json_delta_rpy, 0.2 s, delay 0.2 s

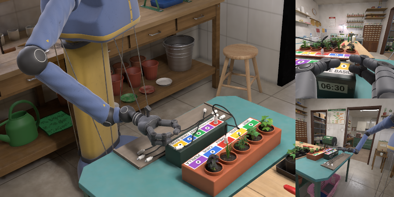R 760 -558 899, 98 -17 -5, -17 -99 -3, 21, tips 0 -23 159, 15 20 160, -15 21 160. Base. Camera 1501 -1843 1878, -49 73 -47, 85 52 -7

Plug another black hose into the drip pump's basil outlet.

{"arm": {"position": {"x": -3.2, "y": 0.7, "z": 18.4}, "rotation": {"roll": -5.4, "pitch": 7.9, "yaw": 5.7}}, "base": {"forward": 0.1, "left": 0.0, "turn_left": 0.0}}
